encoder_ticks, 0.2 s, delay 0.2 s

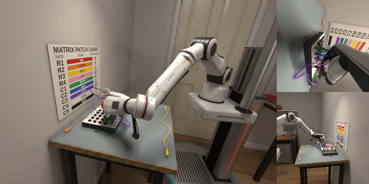R joints -42 59 69 137 -94 -96, 694 233 68, -1 -88 -48, 100 -2 3, 0, tips 24 53 155, 27 76 157, 9 64 88, -14 61 79, -31 60 72. Torso joints 516. Base. Camera 587 861 413, 0 -94 -34, -100 -3 9
1572,2720,2830,3602,980,959,0,24,53,155,27,76,157,9,64,88,-14,61,79,-31,60,72,516,0,0,2048

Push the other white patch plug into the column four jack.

1571,2719,2833,3600,984,961,0,26,64,150,28,64,150,9,64,88,-14,62,79,-31,59,72,516,0,0,2048
